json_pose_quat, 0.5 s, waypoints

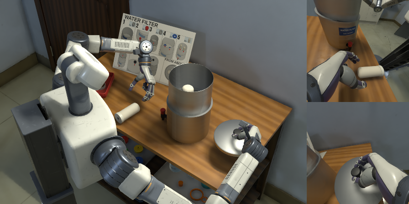R 638 -164 133, -9 76 -64, 99 12 0, 26, tips 15 26 124, 24 68 125, 7 67 125, -10 43 56, -22 41 51. L 423 308 95, -71 -10 -70, -34 92 21, 72, tips 15 -3 125, 24 -90 126, 7 -90 125, -10 -40 66, -21 -39 59. Camera -209 -939 1370, 36 63 -69, 86 -51 -2
{"right": {"position": [0.638, -0.164, 0.133], "rotation": [0.316, -0.602, -0.678, -0.279], "gripper": 0.026, "thumb": [0.015, 0.026, 0.124], "index": [0.024, 0.068, 0.125], "middle": [0.007, 0.067, 0.125], "ring": [-0.010, 0.043, 0.056], "little": [-0.022, 0.041, 0.051]}, "left": {"position": [0.423, 0.308, 0.095], "rotation": [0.385, 0.202, -0.900, -0.033], "gripper": 0.072, "thumb": [0.015, -0.003, 0.125], "index": [0.024, -0.090, 0.126], "middle": [0.007, -0.090, 0.125], "ring": [-0.010, -0.040, 0.066], "little": [-0.021, -0.039, 0.059]}}

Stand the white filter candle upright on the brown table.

{"right": {"position": [0.637, -0.164, 0.134], "rotation": [0.316, -0.602, -0.678, -0.280], "gripper": 0.012, "thumb": [0.019, 0.049, 0.117], "index": [0.022, 0.053, 0.120], "middle": [0.006, 0.058, 0.122], "ring": [-0.010, 0.042, 0.056], "little": [-0.022, 0.042, 0.050]}, "left": {"position": [0.428, 0.294, 0.088], "rotation": [0.412, 0.135, -0.900, -0.034], "index": [0.024, -0.090, 0.125], "little": [-0.022, -0.039, 0.059]}}
